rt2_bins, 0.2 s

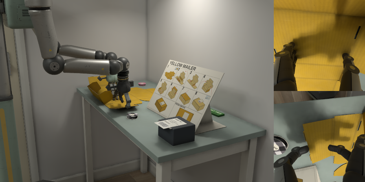R 487 -212 32, 10 12 -99, 8 99 12, 48, tips 0 -36 131, 23 101 130, 0 29 130, -23 103 129. L 538 50 17, 2 -1 -100, 7 100 -1, 126, tips 0 76 145, 23 -74 147, 0 -73 146, -23 -74 147. Base. Camera -198 -1560 526, 48 84 -27, 87 -49 0

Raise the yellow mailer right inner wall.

0 128 135 140 128 128 128 189 128 129 127 128 128 128 128 128 128 128 128 128 128 128 128 128 128 128 19 128 128 128 128 128 128 128 128 128 128 127 127 128 128 128
